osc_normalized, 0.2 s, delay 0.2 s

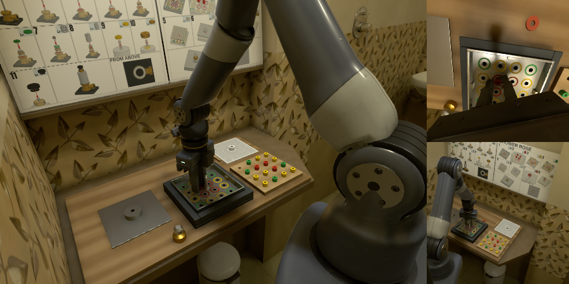R 453 -86 49, -1 0 -100, -2 -100 0, 23. Base. Camera 109 390 492, 46 -75 -47, -87 -50 -5

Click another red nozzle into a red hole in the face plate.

[-0.051, -0.084, 0.203, 0.000, 0.000, 0.000, 0.61, 0.000, 0.000, 0.000]
